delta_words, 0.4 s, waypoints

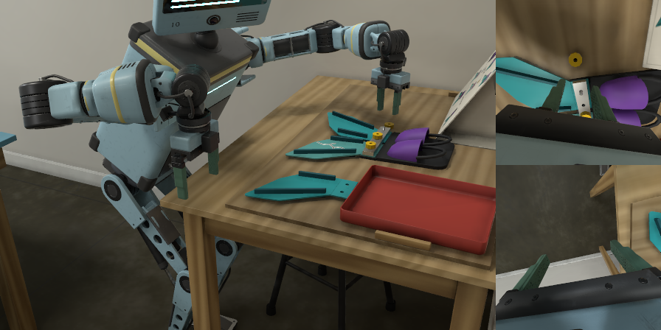R -119 534 1012, 0 100 0, 47 0 88, 110. L 421 609 1605, 1 100 -1, 65 -1 -76, 46. Base. Camera 703, -1 44 90, 100 3 0

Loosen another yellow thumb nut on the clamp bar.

R right 0 L left 28 near 57 cw 51 B500500500
